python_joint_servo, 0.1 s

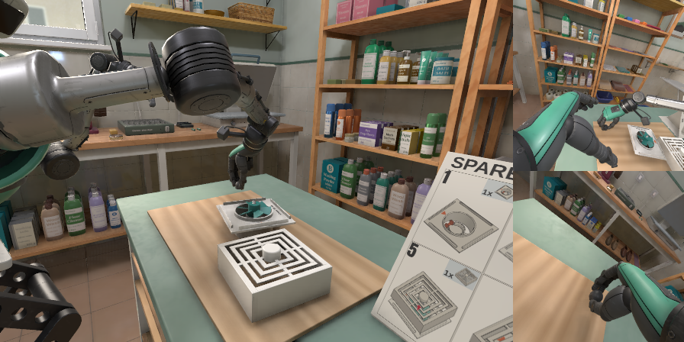R joints -66 144 54 73 146 -47 -61, 601 -146 61, 0 1 -100, 34 94 1, 17, tips 15 30 124, 23 61 125, 7 64 125, -10 41 57, -21 41 52. L joints 52 16 -15 120 53 -88 59, 491 7 299, -2 -78 -63, -99 11 -11, 96, tips 15 12 123, 21 -106 124, 4 -106 125, -13 -107 122, -28 -104 102. Torso joints 240. Camera 18 -710 338, 73 62 -28, 65 -76 1
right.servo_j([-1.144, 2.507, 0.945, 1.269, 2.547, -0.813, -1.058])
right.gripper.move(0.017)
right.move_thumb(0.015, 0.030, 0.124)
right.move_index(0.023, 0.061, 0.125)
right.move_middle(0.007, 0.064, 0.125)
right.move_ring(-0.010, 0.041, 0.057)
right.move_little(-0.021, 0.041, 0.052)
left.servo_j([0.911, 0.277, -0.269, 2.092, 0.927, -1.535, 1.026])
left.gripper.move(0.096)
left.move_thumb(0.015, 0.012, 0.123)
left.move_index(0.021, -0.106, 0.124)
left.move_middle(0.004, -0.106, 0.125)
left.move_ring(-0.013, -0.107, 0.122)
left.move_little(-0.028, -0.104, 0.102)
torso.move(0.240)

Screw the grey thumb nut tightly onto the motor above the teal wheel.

right.servo_j([-1.145, 2.508, 0.945, 1.268, 2.547, -0.813, -1.059])
right.gripper.move(0.002)
right.move_thumb(0.016, 0.042, 0.121)
right.move_index(0.022, 0.055, 0.123)
right.move_middle(0.006, 0.059, 0.123)
right.move_ring(-0.011, 0.041, 0.057)
right.move_little(-0.021, 0.042, 0.051)
